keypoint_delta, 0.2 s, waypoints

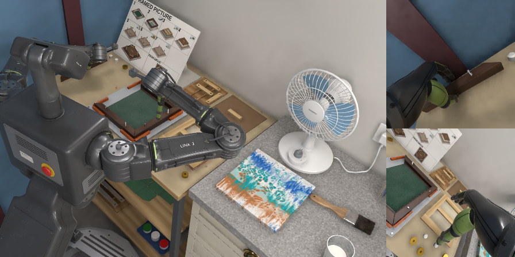R -9 990 1109, 0 100 0, 52 0 85, 96, tips 15 -12 123, 21 106 124, 4 106 125, -13 107 122, -28 104 102. L -414 1161 1560, -22 95 21, 68 31 -66, 37, tips 15 -21 124, 24 -73 125, 6 -73 126, -10 -40 66, -21 -39 60. Base. Camera 1191, 6 70 71, 100 -8 0

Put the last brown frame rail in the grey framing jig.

R500500500 L500506500494498505506504493t500496500i500505500m500506500r500500500l500499499 B500500500
